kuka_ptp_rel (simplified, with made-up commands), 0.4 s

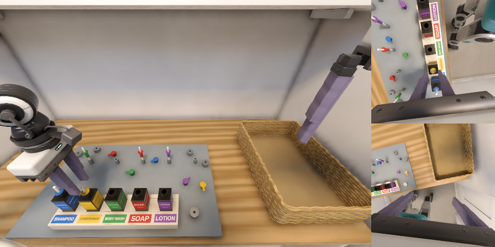R joints 140 36 -111 96 -50 97 -125, 405 -173 392, 0 0 -100, 0 -100 0, 128. L joints 80 103 -74 137 -84 93 -35, 257 393 176, 0 0 -100, -94 -34 0, 32. Torso joints 399. Base. Head 20 37. Camera 152 30 562, 75 27 -60, 34 -94 0

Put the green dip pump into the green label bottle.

L: PTP_REL {A1 -0.46, A2 -2.69, A3 2.33, A4 -11.80, A5 -0.01, A6 2.96, A7 -8.95}
